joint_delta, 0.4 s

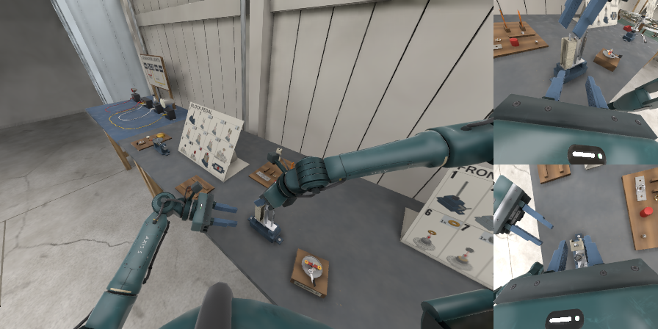R joints 108 47 -124 124 -120 39 51, 454 -111 148, 43 38 -82, 65 -76 0, 33. L joints 21 8 -17 89 -99 84 -72, 439 -15 95, -8 -94 -34, -99 10 -2, 40. Torso joints 447. Base. Camera 115 -12 549, 79 -11 -60, -14 -99 0

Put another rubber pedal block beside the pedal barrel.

R571621494484785532083509 L500500500501500500502500 T499
